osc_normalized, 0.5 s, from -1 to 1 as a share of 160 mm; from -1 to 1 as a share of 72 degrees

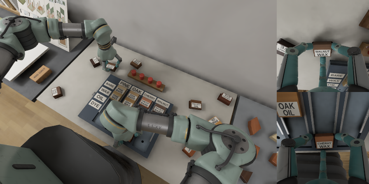R 314 -25 38, 0 0 -100, -43 -90 0, 65, tips 0 -41 146, 38 24 147, -31 19 146. L 564 278 22, -1 0 -100, 68 -73 -1, 46, tips 0 33 147, 30 -20 146, -21 -12 145. Base. Camera 253 -149 655, 37 28 -88, 58 -81 -2

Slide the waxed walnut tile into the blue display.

[0.365, 0.023, 0.002, 0.002, 0.002, 0.030, 0.05, 0.000, 0.000, 0.000, -0.034, -0.016, 0.000, 0.000, 0.000, 0.000, 0.000, 0.000, 0.000, 0.000, 0.000, 0.000, 0.57, 0.000, -0.009, -0.004, -0.006, 0.014, -0.006, 0.008, 0.004, -0.004, 0.000, 0.000, 0.000]
